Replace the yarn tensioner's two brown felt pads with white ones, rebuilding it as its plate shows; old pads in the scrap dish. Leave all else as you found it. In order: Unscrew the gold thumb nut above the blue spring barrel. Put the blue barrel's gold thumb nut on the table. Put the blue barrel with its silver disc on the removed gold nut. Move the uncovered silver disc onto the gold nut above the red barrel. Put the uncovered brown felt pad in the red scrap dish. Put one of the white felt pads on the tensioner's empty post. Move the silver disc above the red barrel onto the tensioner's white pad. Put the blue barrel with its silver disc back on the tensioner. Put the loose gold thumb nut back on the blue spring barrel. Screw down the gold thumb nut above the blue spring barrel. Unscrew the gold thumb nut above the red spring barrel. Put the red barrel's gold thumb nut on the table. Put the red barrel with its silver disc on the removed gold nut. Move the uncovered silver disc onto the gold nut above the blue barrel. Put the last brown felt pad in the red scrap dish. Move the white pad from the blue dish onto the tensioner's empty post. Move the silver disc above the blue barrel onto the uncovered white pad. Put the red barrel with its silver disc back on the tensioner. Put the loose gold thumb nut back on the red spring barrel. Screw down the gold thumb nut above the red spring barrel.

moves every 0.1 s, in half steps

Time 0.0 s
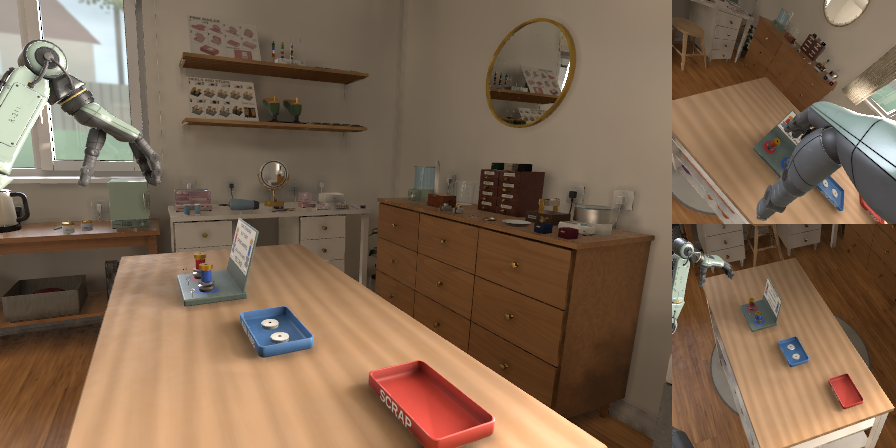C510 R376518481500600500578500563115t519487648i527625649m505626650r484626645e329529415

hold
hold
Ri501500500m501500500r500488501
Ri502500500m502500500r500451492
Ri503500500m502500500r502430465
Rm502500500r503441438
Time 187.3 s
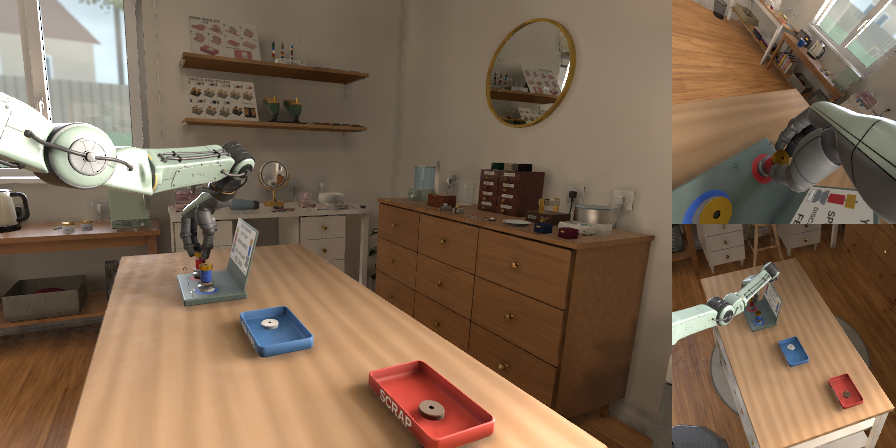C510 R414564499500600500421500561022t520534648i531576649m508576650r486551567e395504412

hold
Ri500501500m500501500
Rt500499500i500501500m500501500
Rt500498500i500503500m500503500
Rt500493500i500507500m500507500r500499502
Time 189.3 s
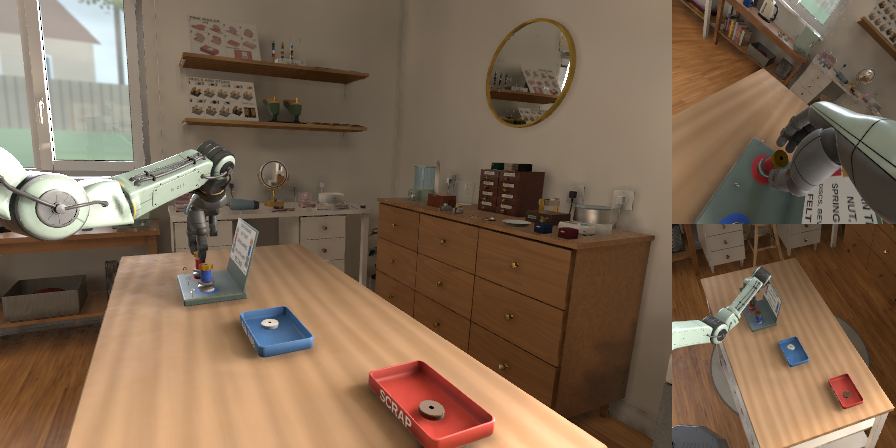C510 R414563499500600500458500591040t519526648i531585650m508586650r487548579e388522403

R500502498500530498500
R500500500500530498500
R500500500500530500500
R500500500500530500500
R498500500500528500500
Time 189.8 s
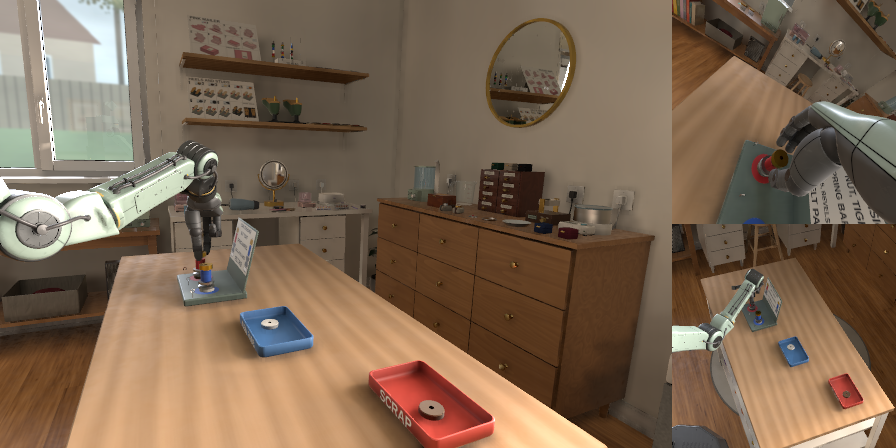C510 R415563499500600500483500599040t519526648i531585650m508586650r487548579e383530399

R498500500500528500500
R500500500500530498500
R500500498500530498500
R500500500500530500500
R500500500500530500500
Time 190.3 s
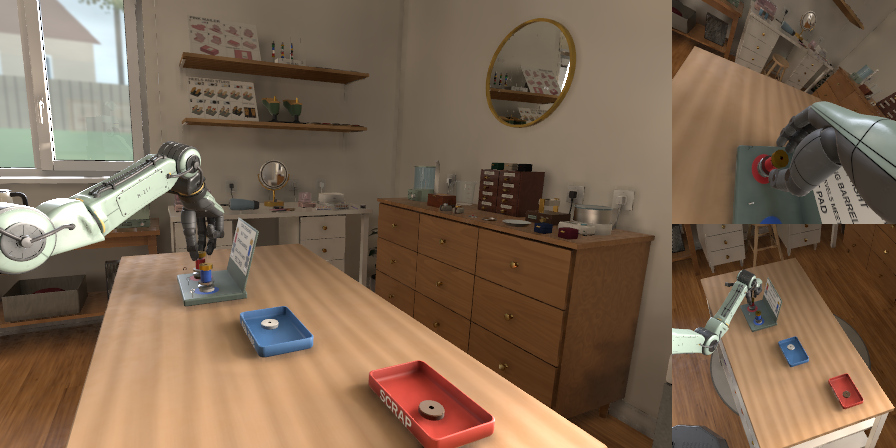C510 R414563499500600500512500599040t519526648i531585650m508586650r487548579e378534397

R500500500500530500500
R498500500500530500500
R500500500500530498500
R500500500500530498500
R498500500500528500500
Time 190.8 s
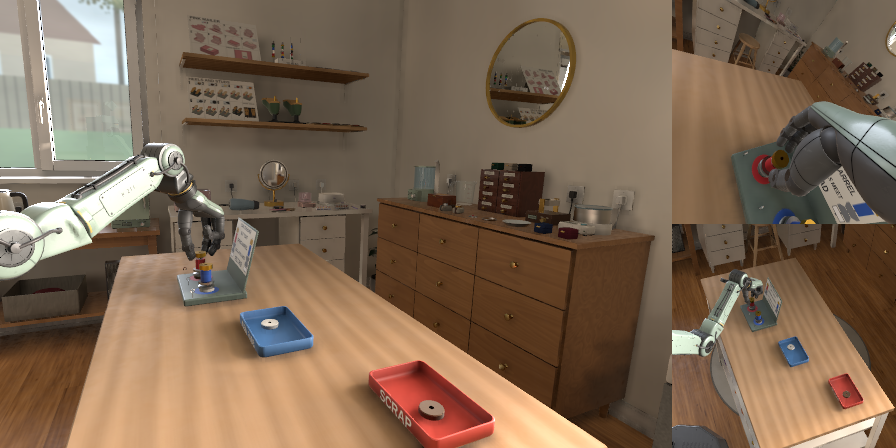C510 R414563499500600500543500590040t519526648i531585650m508586650r487548579e373536396

R500500500500528500500
R500500500500530500500
R500500500498530498500
R500500498498530498500
R498500500500530500500
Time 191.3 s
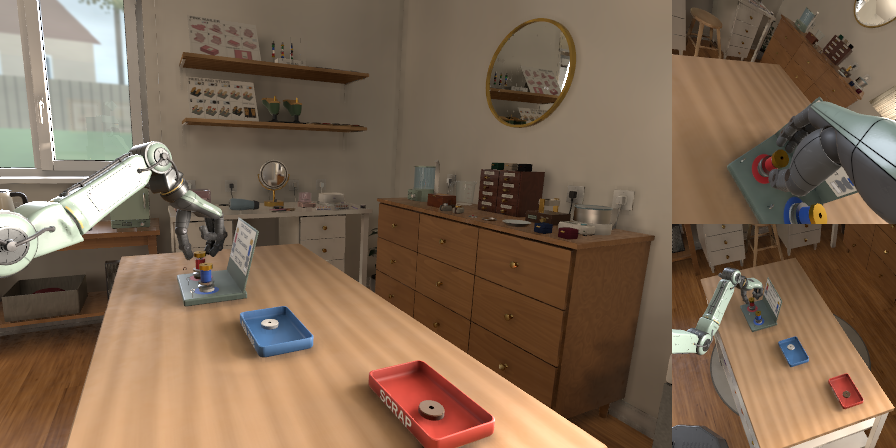C510 R414564499500600500567500574040t519526648i531585650m508586650r487548579e369536398

R500500500500530500500
R500500500500530500500
R500500500500530500500
R500500500498530498500
R500498500498528498500
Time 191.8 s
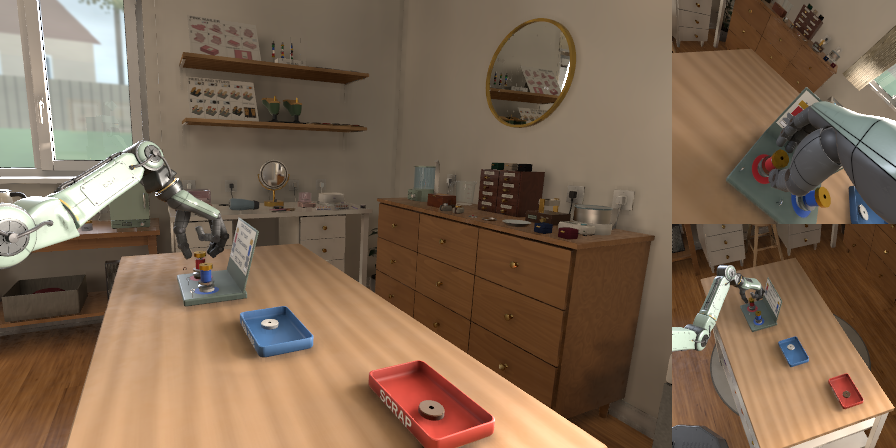C510 R414564499500600500586500552040t519526648i531585650m508586650r487548579e366534401

R498498500500528500500
R500500500500530500500
R500500500500530500500
R500500500500530500500
R500500500500530500500
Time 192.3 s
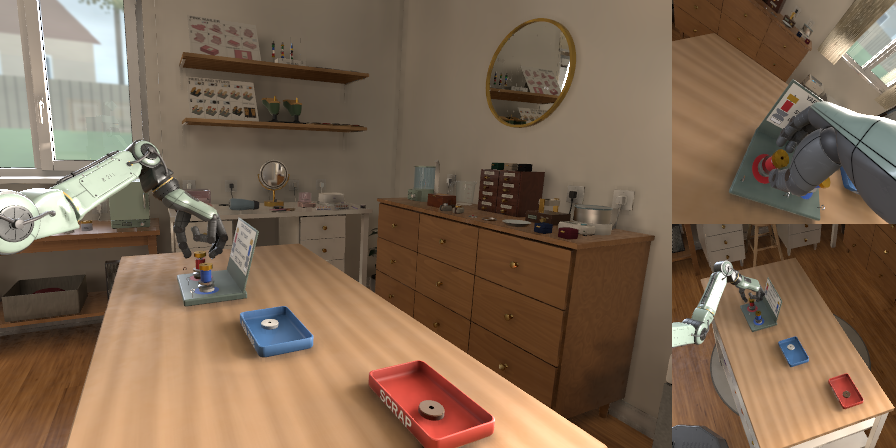C510 R414564499500600500597500525040t519526648i531585650m508586650r487548579e365530406

R500498500500530500500
R498500500498530500500
R500500500498530500500
R500500500500530500500
R500498500500530498500
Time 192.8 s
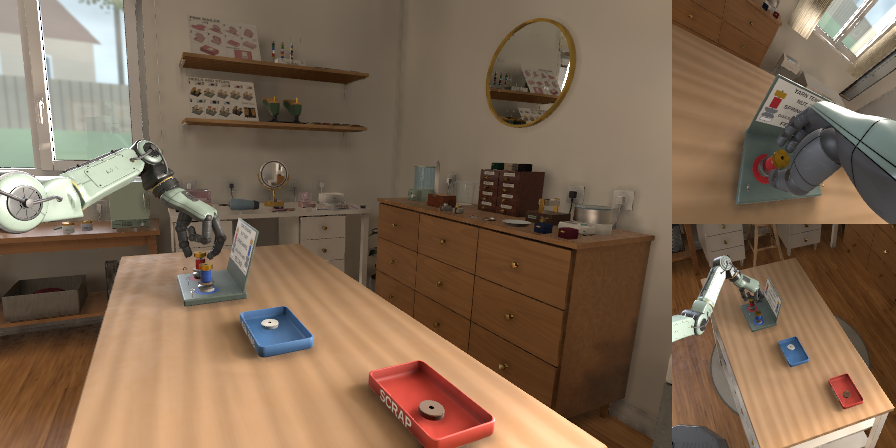C510 R414564499500600500600500499040t519526648i531585650m508586650r487548579e364523413

R500498500500528500500
R500500500500524500500
R500500500498520500500
R500500500498512500500
R500500500500504500500
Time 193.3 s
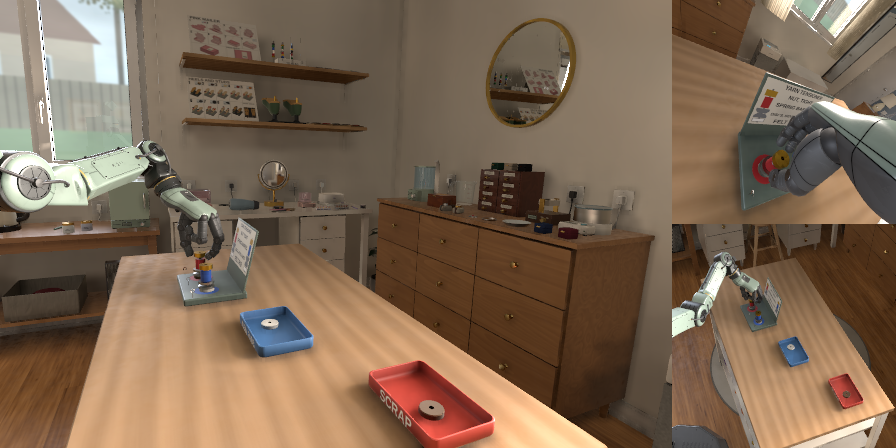C510 R414564499500600499597500478040t519526648i531585650m508586650r487548579e364515419

hold
hold
Rt500502500i500498500m500496499
Rt500506500i500495500m500493499
Rt500509500i500491500m500490500
Rt500511500i500490500m500489500
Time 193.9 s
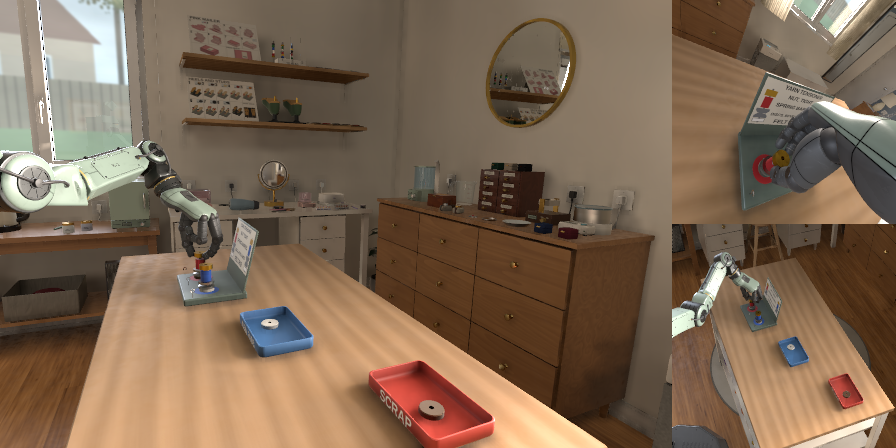C510 R414564499500600500597500478029t519532648i531580650m508579650r487548579e364515419

Rt500509500i500496500m500496500
Rt500497500i500496500m500500499
Rt500502499i499499500m500497499
R500500498t500506498i499497499m499494498r500500498
Rt501509498r500500496
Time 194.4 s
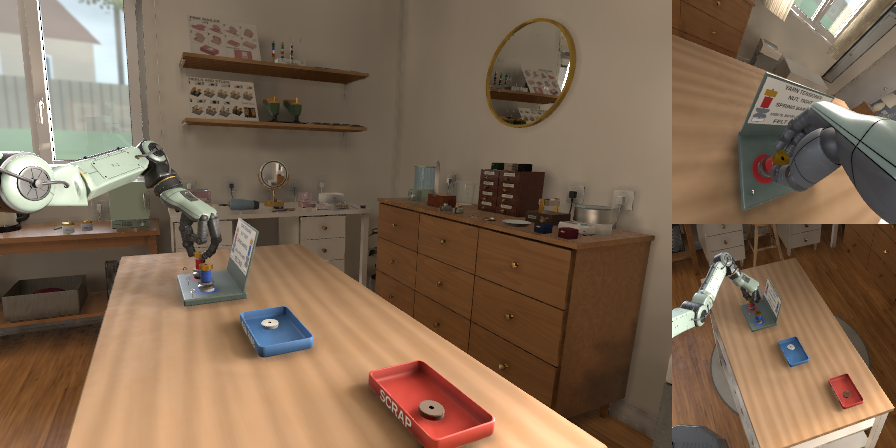C510 R414564499500600500598500478022t520533649i531575650m508575650r487548578e364515418

Rm500496499
R500498500r500500496
R500496500t500508498i500497499r500500497
R500496500500490500500r500500497
R500498500500466500500r500501497
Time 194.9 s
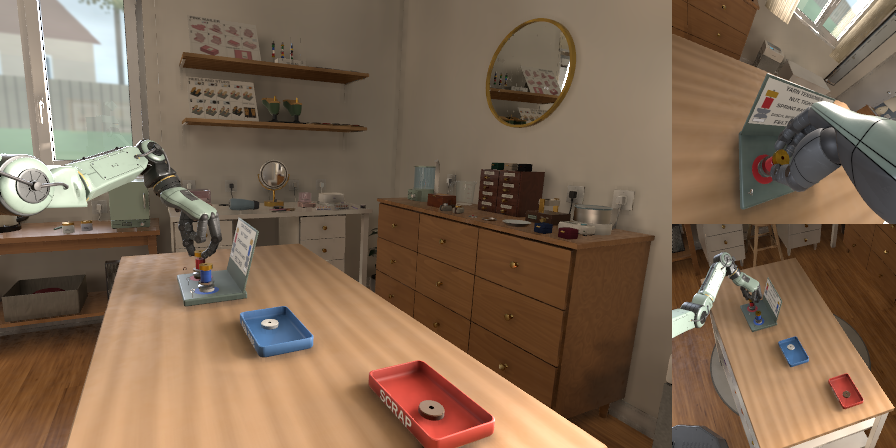C510 R414563499500600500599500484022t520534648i531575650m508576650r487549573e364516418

R500500498500448500500
R500500498502438500500m499495498r500501497
R500500498502430500500t500509498i499496499m499494498r500501497
R500500498500426500500t500510498
R500500500500426500500r499501498
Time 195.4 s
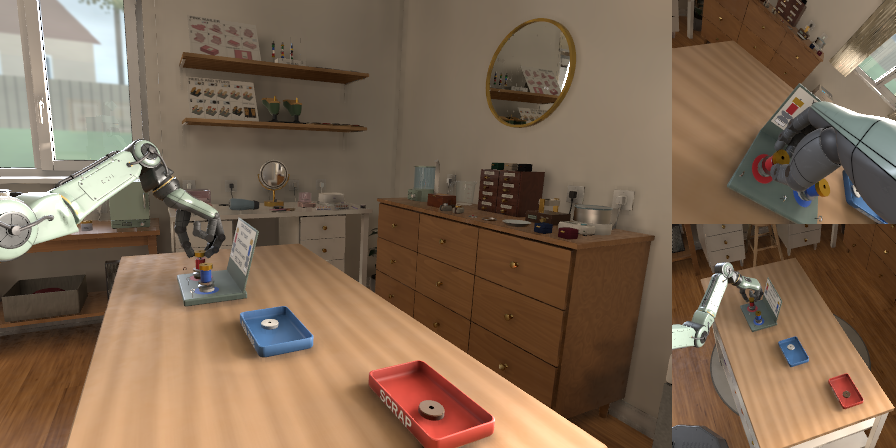C510 R414563499500600500591500541021t520535648i531575650m508575650r487550569e365532404

R500500500502426502500r499502499
R500500500502428502500
R502498500500428500500
R502500498500428500500
R500500500502430502500
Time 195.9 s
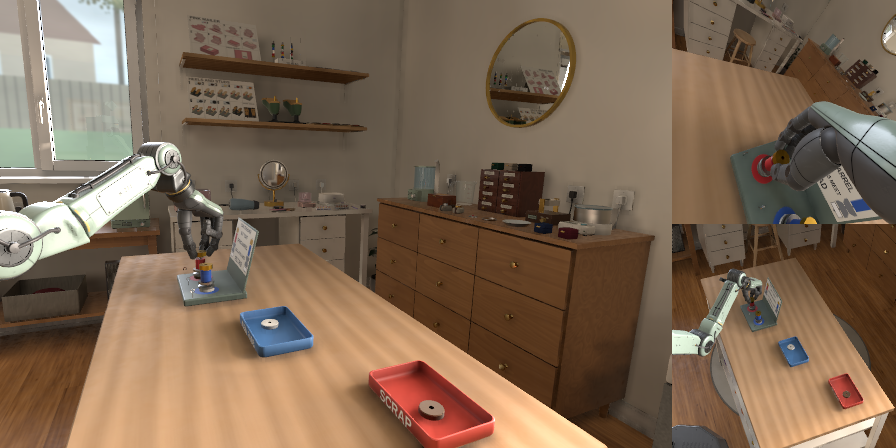C510 R414563499501600500538500593021t520535649i531575650m508575650r486552567e372536397

R500500500500430504500
R502500500500430502500
R502500500500428502500
R500500500500428502500t499510498
R500498500500428502500
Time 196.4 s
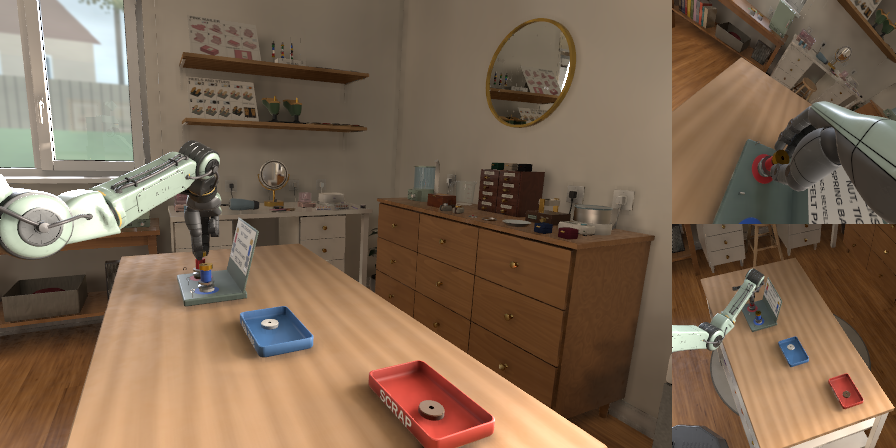C510 R414564499501600500477500597021t520534649i531575650m508575650r486552567e383529400

R502498500500430502500
R500498500500440504500
R500498500500454502500
R502498500500460502500
R500498500498460502500
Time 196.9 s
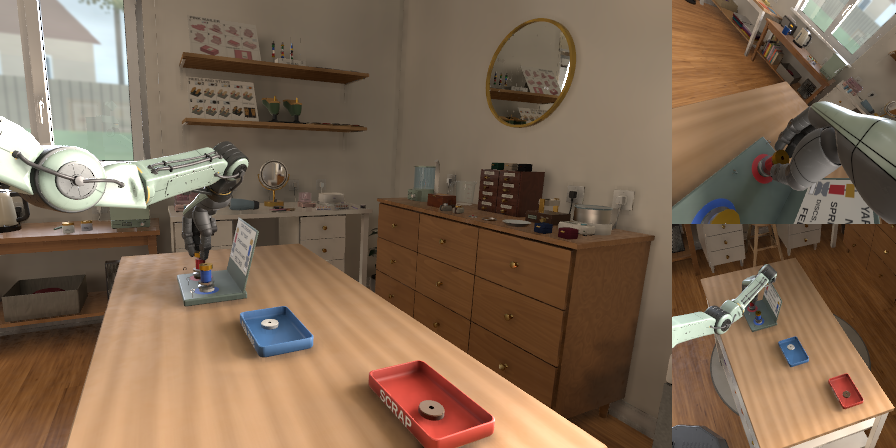C510 R414564499500600501428500570021t520535649i531575650m508575650r486552567e393513408

R500498500498468500500
R500498500500484500500
hold
hold
Rt499506499i500498500m500497499
Rt500501500i500499500m500499500
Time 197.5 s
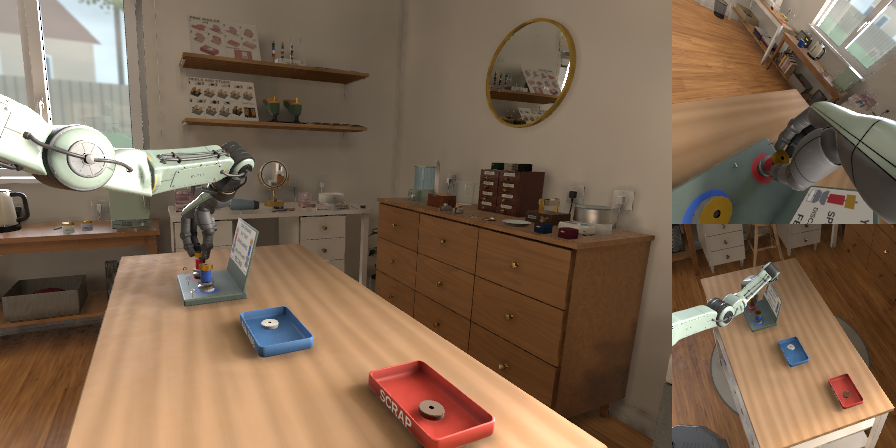C510 R414563499500600501421500561021t520534649i531575650m508575650r486552567e395505412

Rt500499500i500501500m500501500
hold
Rt500499500i500501500m500501500
Ri500501500m500501500
Rt500496500i500505500m500504500
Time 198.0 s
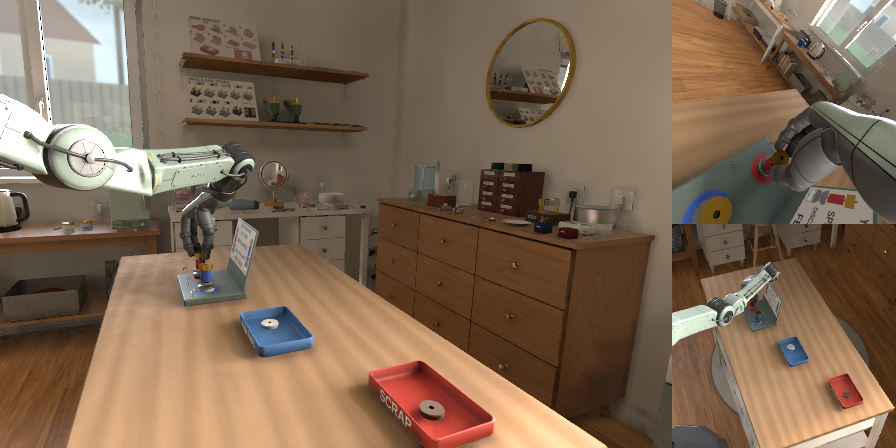C510 R414563499500600501421500561025t520532649i531576650m508577651r486552567e395504412

Rt500494500i500508500m500508500r500498505
Ri500508500m500508499r500499506
Rr500499506
Rt500499499r501499506
Rr501498505
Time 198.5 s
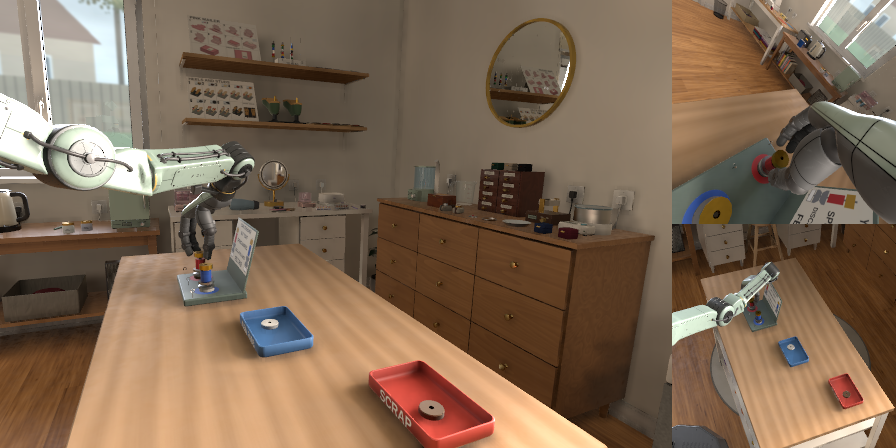C510 R414563499500600500421500561040t520527649i531586650m508586650r486550575e395504412

R500498500500502500500r500498505
R500500500500510500500
R500500500500518500500
R498500498500524500500
R500498500500528500500
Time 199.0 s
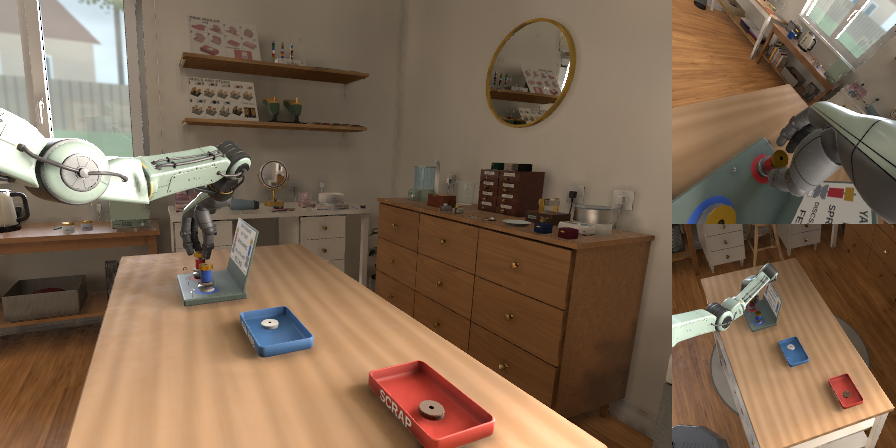C510 R414563499500600500427500569040t520526648i531586650m508586650r486548580e393511409

R500500500500530500500
R500500500500530500500
R498502500500530500500
R498500500500530500500
R500500498500530500500
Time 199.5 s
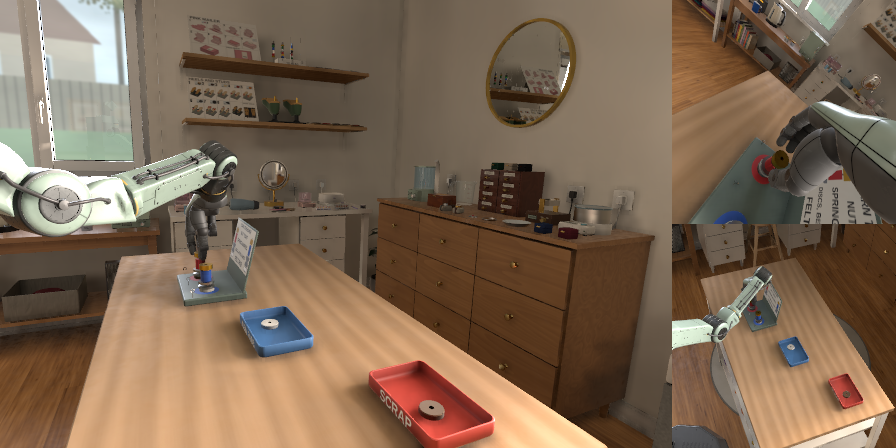C510 R414563499500600500453500588040t520526648i531586650m508586650r486548580e388522403

R500500498500530500500
R500500500500530500500
R500500500500528500500
R500500500500528500500
R500502500500530500500
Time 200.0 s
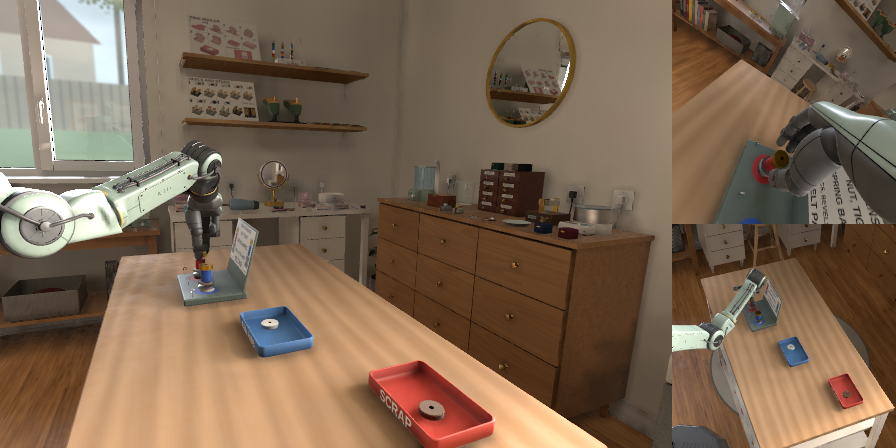C510 R414563499499600500480500598040t520526648i531586650m508586650r486548580e383529399

R500500500500530498500
R500500500500530498500
R500500500500530500500
R500500500500530500500
R500498500500530500500
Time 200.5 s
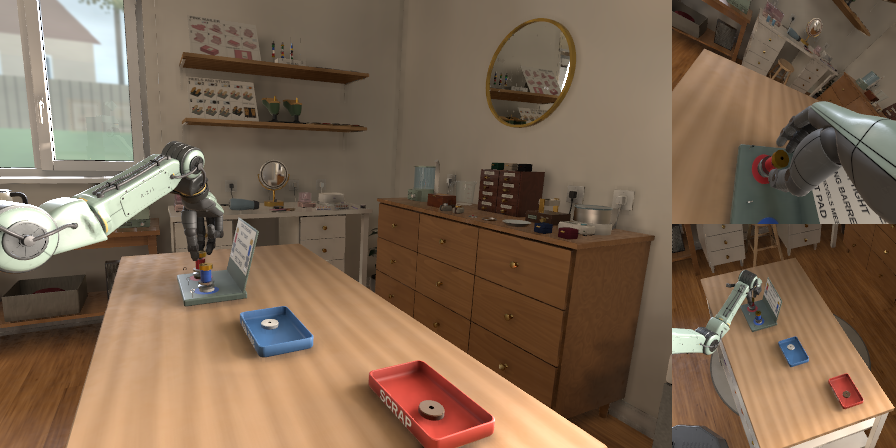C510 R414563499500600500509500600040t520526648i531586650m508586650r486548580e378534397

R498500498500530500500
R498502500500530498500
R500500500500530498500
R500500500500528500500
R500500500500528500500
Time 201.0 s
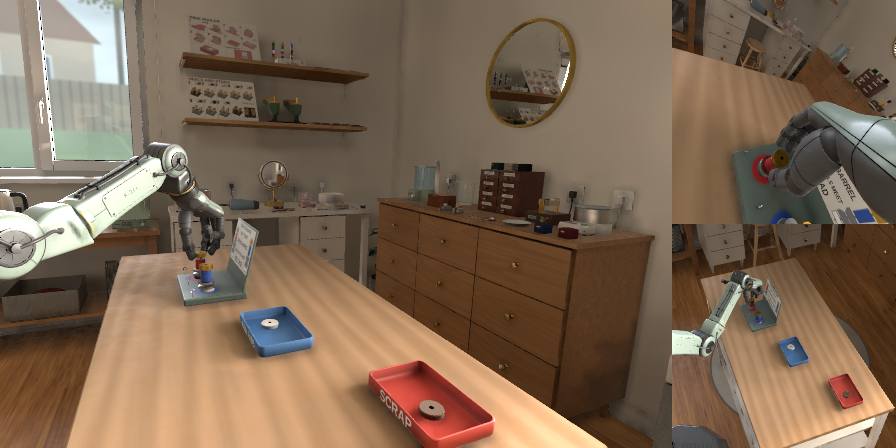C510 R414563499500600501537500593040t520526648i531586650m508586650r486548580e374536396

R500500500498530500500
R500500500498530500500
R498500500500530498500
R500500500500530498500
R500500500500530500500
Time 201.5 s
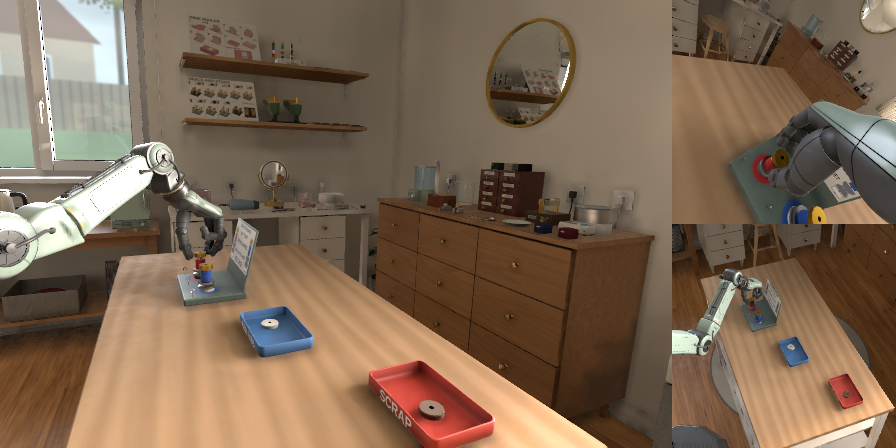C510 R414564499500600500563500578040t520526648i531586650m508586650r486548580e370537397

R500498500500530500500
R500500500498530500500
R498500500498528500500
R500500500500528498500
R500500500500530498500
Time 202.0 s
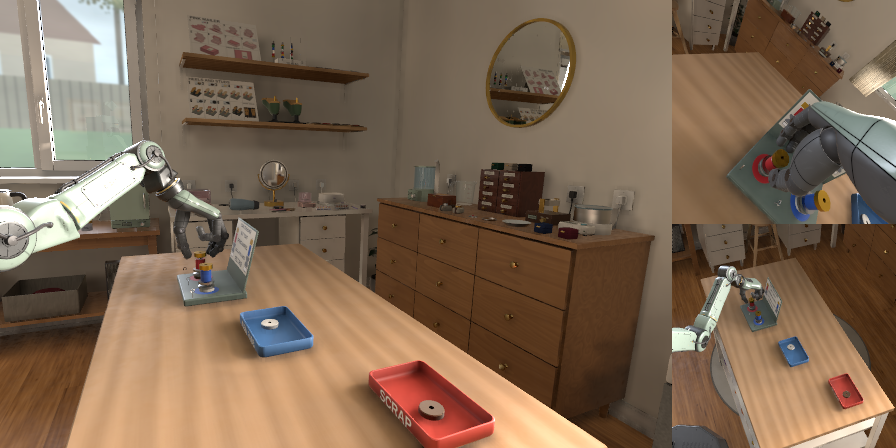C510 R414564499500600500580500559040t520526648i531586650m508586650r486548580e367535401

R500500500500530500500
R500500500500530500500
R500500500500530500500
R500498500498530500500
R500498498498530500500
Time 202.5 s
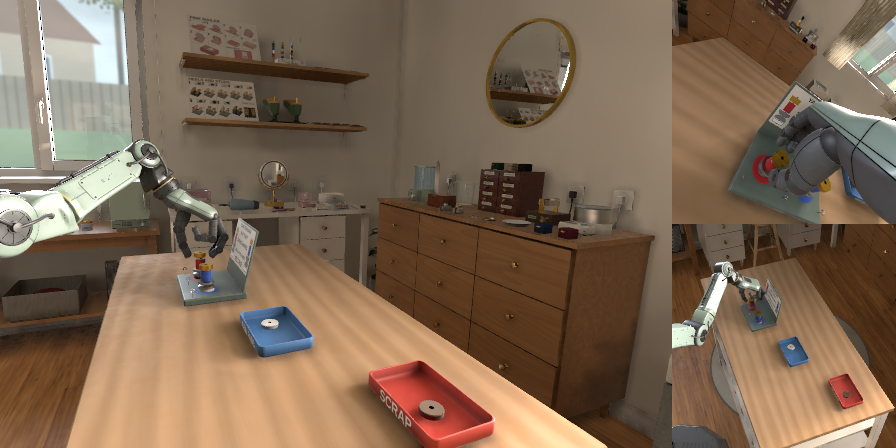C510 R414564499500600501594500534040t520526648i531586650m508586650r486548580e365530406

R500500500500530500500
R500500500500530500500
R498500500500528500500
R500500500498528500500
R500500500498530500500
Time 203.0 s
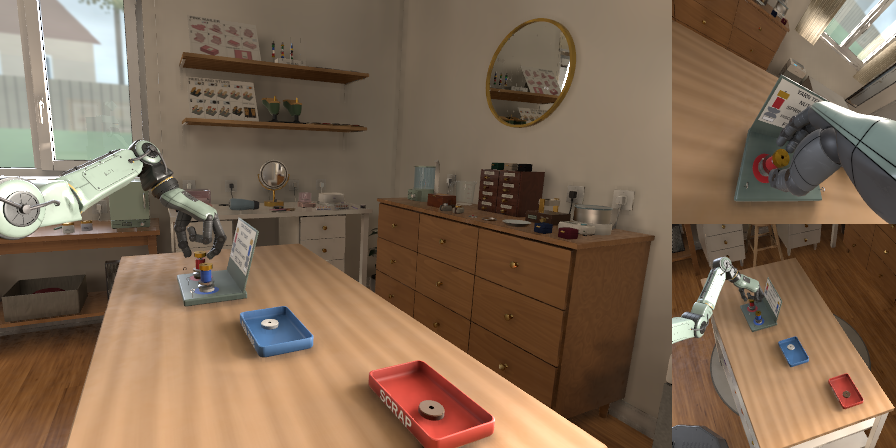C510 R414564499500600500600500503040t520526648i531586650m508586650r486548580e364524412

R500498500500530498500
R500500500500528500500
R500500500500524500500
R500498500500516500500
hold
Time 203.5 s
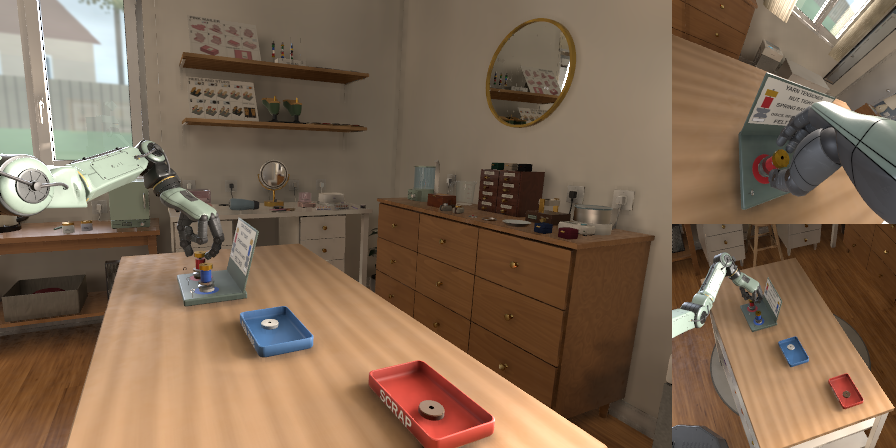C510 R414564499500600500598500479040t520526648i531586650m508586650r486548580e364516418

hold
Ri500499500m501499500
Rt500504500i500495500m501496500
Rt500507500i500492500m500493500
Rt500510500i499490500m500490500
Rt500510500i499495500m500490500
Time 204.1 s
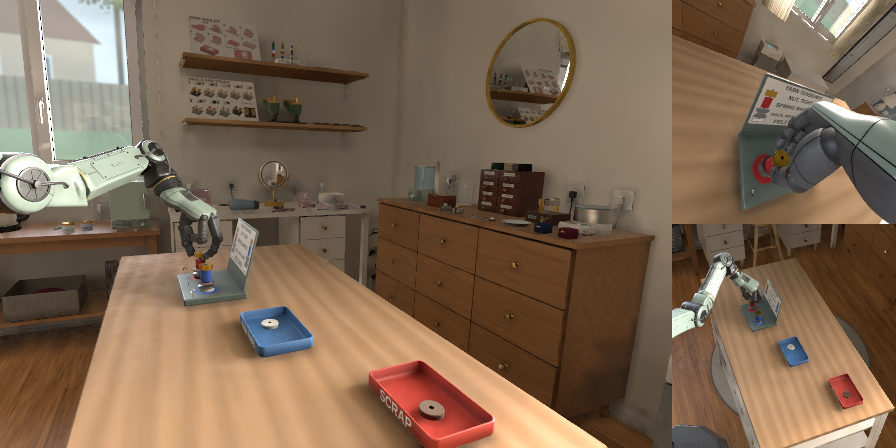C510 R414564499500600500598500478030t520531648i531580650m508580650r486548580e364516418

Rt500508500i500495500m500495500
Rt500500499i500498499m500499499
Rt500504498i500497499m500498498r500500498
Rt500508497i499496498m500496497r500500496
Rt501510498i499496499
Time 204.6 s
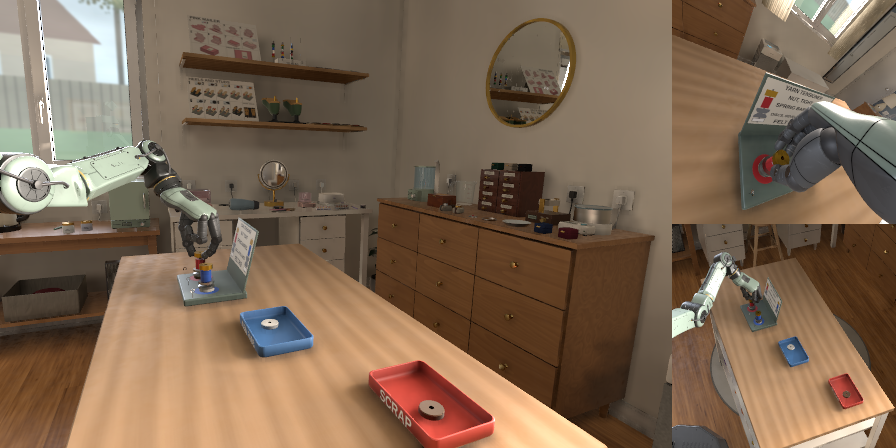C510 R414564499500600500598500478022t520534648i531575650m508576649r486548578e364516418

Rm499495499r500500496
Rt500507498m499496499r500500497
R500498498t500505499m500497500r500500497
R500496498500482500500m500497499r500501497
R500498500500456500500t500506499i500497499r500501497
